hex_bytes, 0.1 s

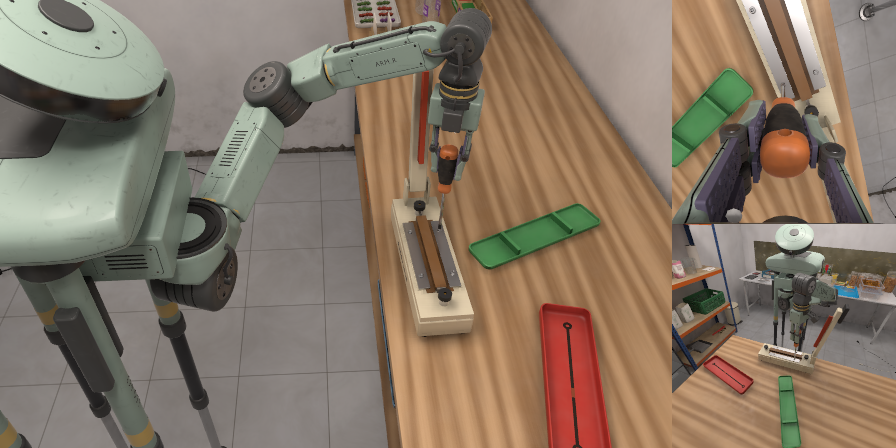R 197 653 866, 0 100 1, -96 0 29, 31. Base. Camera 889, -1 68 73, 100 1 0

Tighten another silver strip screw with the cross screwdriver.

80180A8008067FCAC6D19800800800
